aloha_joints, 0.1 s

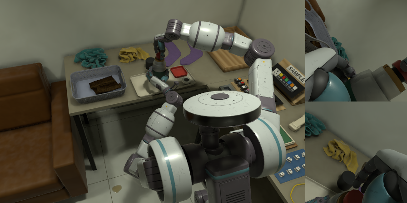R joints 144 31 -93 92 74 -76 61, 859 -22 1041, -1 2 -100, 100 6 -1, 53, tips 22 21 153, 30 94 155, 6 94 154. L joints 65 9 -41 110 -47 -70 143, 845 -19 919, 92 -40 0, -40 -92 -2, 78, tips 26 -10 154, 31 -109 155, 6 -109 154. Torso joints 275. Base. Camera -271 370 1890, 65 -20 -73, -28 -96 2
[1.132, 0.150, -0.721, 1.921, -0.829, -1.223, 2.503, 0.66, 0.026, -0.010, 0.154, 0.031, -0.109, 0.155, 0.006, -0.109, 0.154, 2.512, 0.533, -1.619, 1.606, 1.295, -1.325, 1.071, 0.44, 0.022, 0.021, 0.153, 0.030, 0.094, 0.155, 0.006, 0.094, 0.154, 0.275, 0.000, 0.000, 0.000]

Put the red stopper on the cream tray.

[1.125, 0.149, -0.720, 1.913, -0.821, -1.223, 2.511, 0.53, 0.026, -0.060, 0.143, 0.029, -0.076, 0.151, 0.006, -0.090, 0.152, 2.551, 0.426, -1.681, 1.549, 1.245, -1.572, 1.509, 0.44, 0.022, 0.021, 0.153, 0.030, 0.094, 0.154, 0.006, 0.093, 0.154, 0.276, 0.000, 0.000, 0.000]
